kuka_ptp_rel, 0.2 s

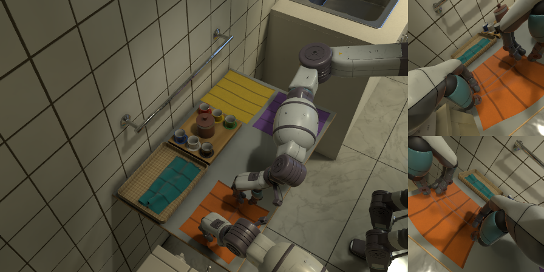R joints 104 -2 -99 93 -139 89 -79, 640 291 47, 0 0 -100, 100 -4 0, 12, tips 21 42 153, 30 74 154, 6 74 154. L joints 43 65 -19 102 71 -57 -7, 690 465 46, 0 -1 -100, -91 42 -1, 11, tips 22 -42 153, 30 -73 154, 6 -74 154. Torso joints 443. Base. Camera 507 987 1278, 24 -58 -78, -94 -35 -2

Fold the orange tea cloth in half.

R: PTP_REL {A1 -2.60, A2 -0.27, A3 2.39, A4 1.14, A5 -2.43, A6 3.04, A7 -0.89}
R: GRIP(18.2)
R: SET_thumb({thumb_x -0.7, thumb_y -1.5, thumb_z -0.4})
R: SET_index({index_x 0.0, index_y 2.3, index_z -0.5})
R: SET_middle({middle_x -0.1, middle_y 2.0, middle_z -0.6})
L: PTP_REL {A1 -2.44, A2 1.84, A3 1.23, A4 1.46, A5 0.96, A6 1.26, A7 0.43}
L: GRIP(18.1)
L: SET_thumb({thumb_x -0.1, thumb_y 1.9, thumb_z -0.2})
L: SET_index({index_x 0.0, index_y -2.2, index_z -0.4})
L: SET_middle({middle_x 0.0, middle_y -2.3, middle_z -0.6})
